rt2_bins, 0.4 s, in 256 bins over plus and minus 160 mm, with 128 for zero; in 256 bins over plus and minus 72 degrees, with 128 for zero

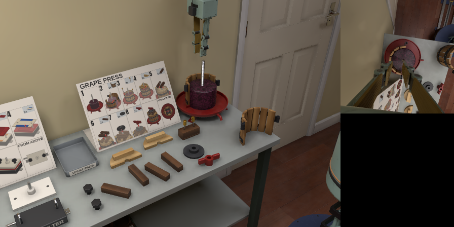R 774 247 1069, 1 1 -100, -100 0 -1, 34. Base. Camera -413 1122 1680, 72 -43 -55, -52 -85 -2

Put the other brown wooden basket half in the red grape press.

0 60 116 124 128 128 126 205 128 128 128
